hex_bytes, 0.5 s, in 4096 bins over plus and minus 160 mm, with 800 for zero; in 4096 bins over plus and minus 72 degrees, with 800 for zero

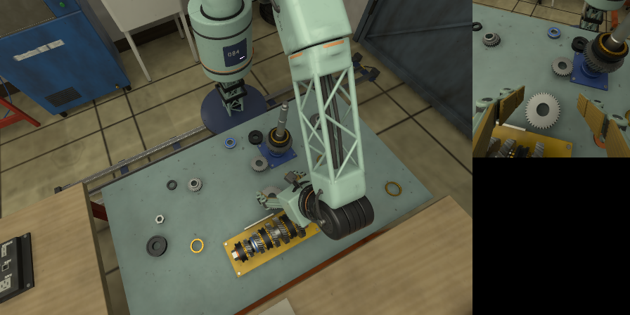R 81 767 257, -29 84 46, 84 -1 55, 112. Camera 1618, -7 90 44, 100 7 0

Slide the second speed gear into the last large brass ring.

74177F8997F68018185CD
